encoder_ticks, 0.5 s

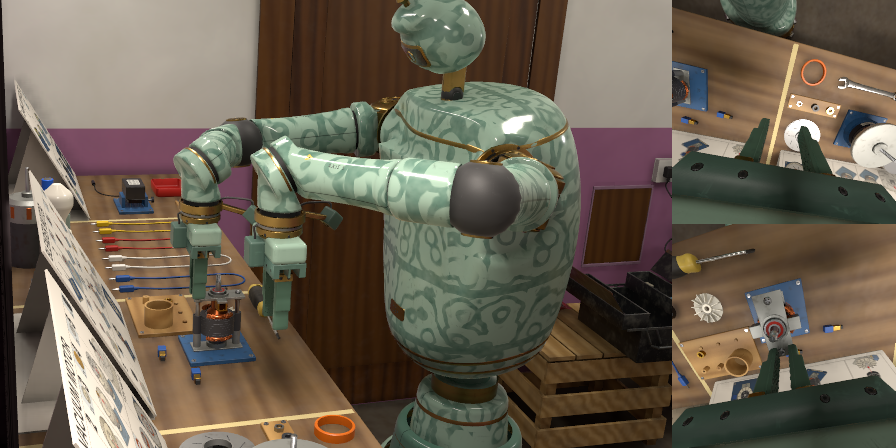R joints 93 8 -82 79 121 -118 110, 521 -1 115, 1 -1 -100, 1 100 -1, 14. L joints 119 53 -106 113 133 -103 90, 463 245 169, 0 1 -100, 0 100 1, 41. Torso joints 277. Base. Camera 827 1400 682, -34 -89 -30, -94 34 7
3108,2141,1110,2950,3424,708,3304,14,3406,2647,839,3329,3556,874,3073,41,277,0,0,2048

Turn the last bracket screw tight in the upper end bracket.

3072,2147,1163,2956,3416,657,2988,12,3406,2648,839,3330,3556,875,3073,41,277,0,0,2049
